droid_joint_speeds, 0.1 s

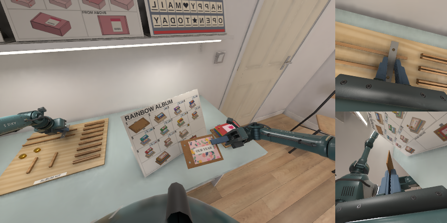R joints 75 52 -111 77 0 79 -55, 419 -171 151, -28 96 -8, 38 3 -93, 2. L joints 82 67 -117 50 -68 33 2, 523 657 47, 45 17 -88, 39 -92 2, 18. Torso joints 438. Base. Head 4 39. Camera 115 6 557, 78 5 -63, 7 -100 0

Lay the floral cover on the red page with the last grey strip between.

[-0.01, 0.00, 0.00, -0.03, 0.01, 0.03, -0.01, 1.00, 0.04, 0.01, -0.03, 0.05, -0.06, 0.00, 0.07, 0.92, 0.000, 0.010, -0.030, 0.04, 0.00, 0.00]
